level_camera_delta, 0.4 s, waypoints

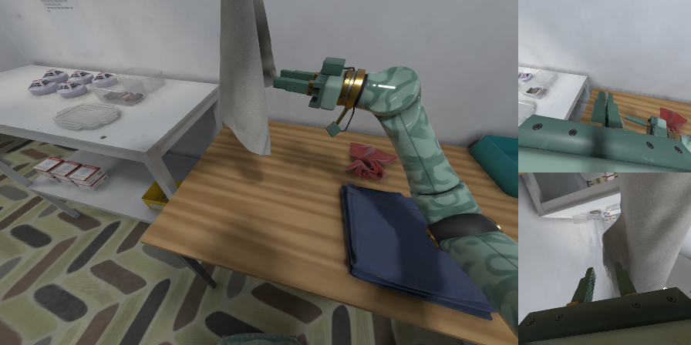R 51 134 402, -91 0 40, -40 2 -91, 34. L -21 -83 373, -1 47 89, 96 25 -12, 2. Base. Head 0 47. Camera 1252, 0 73 68, 100 0 0

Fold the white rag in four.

R478500508500500500497 L500500500500500500498 B500500500
